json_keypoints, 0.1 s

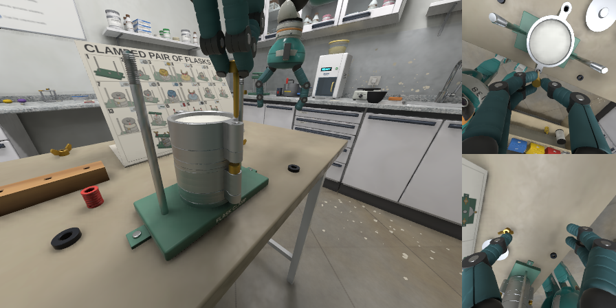R 501 -405 127, 1 1 -100, -74 -68 -2, 88, tips 0 -53 145, 12 52 147, -12 52 147. L 329 -145 198, -1 3 -100, 56 -83 -3, 4, tips 0 10 145, 12 -10 146, -12 -11 146. Base. Head -32 24. Camera 184 -49 175, 78 -48 -41, -52 -85 0
{"right": {"points": [499.4, -405.6, 247.1, 540.7, -368.2, 127.9, 461.4, -441.2, 126.3], "thumb": [0.0, -52.9, 145.4], "index": [11.5, 51.8, 146.8], "middle": [-11.5, 52.3, 147.0]}, "left": {"points": [330.3, -148.8, 318.0, 335.2, -155.3, 197.7, 322.1, -135.7, 198.4], "thumb": [0.0, 10.3, 144.7], "index": [11.5, -10.2, 146.5], "middle": [-11.5, -10.6, 146.2]}, "base": [0.0, 0.0, 0.000], "head": [-0.552, 0.422]}

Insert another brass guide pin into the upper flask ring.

{"right": {"points": [499.3, -405.4, 247.2, 540.6, -368.1, 128.1, 461.5, -440.8, 126.4], "thumb": [0.0, -52.8, 145.5], "index": [11.5, 51.4, 146.9], "middle": [-11.5, 51.9, 147.0]}, "left": {"points": [330.2, -149.5, 312.0, 334.2, -153.7, 191.7, 323.1, -137.1, 192.4], "thumb": [0.0, 2.1, 141.1], "index": [11.5, -2.5, 143.5], "middle": [-11.5, -4.3, 143.9]}}
